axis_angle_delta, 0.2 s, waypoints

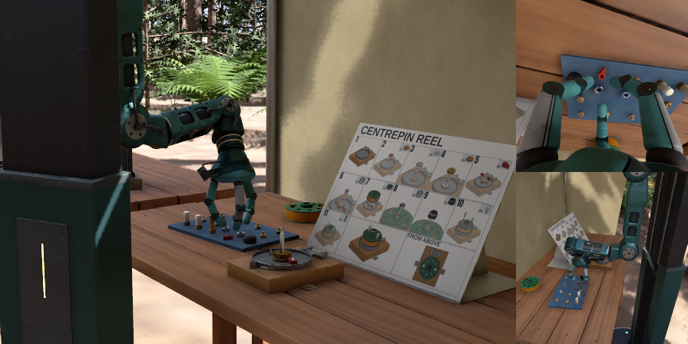R 276 -141 50, 0 0 -100, 69 72 0, 44, tips 0 -24 153, 19 11 152, -39 22 154. Base. Camera -1225 -934 477, 88 43 -18, 44 -90 1

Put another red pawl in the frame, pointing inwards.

position: -0.2 -0.1 -1.5; rotation: -0.42 -0.89 0.18 0.3; gripper: 4.9; thumb: 0.0 0.2 0.0; index: 0.1 0.0 0.0; middle: -0.9 0.6 -0.2
base: 0.0 0.0 0.0
